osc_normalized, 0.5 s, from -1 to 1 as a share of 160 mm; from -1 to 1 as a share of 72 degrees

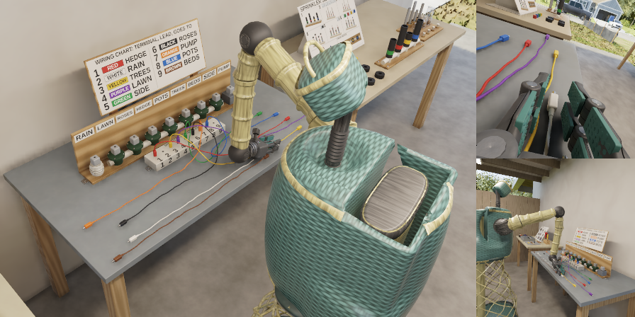R 509 -527 33, -14 -94 -30, -99 15 0, 28. Base. Camera -266 944 1355, 41 -64 -65, -82 -58 5

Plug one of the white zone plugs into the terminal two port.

[-0.009, -0.030, 0.002, 0.000, 0.000, 0.000, 0.49, 0.000, 0.000, 0.000]
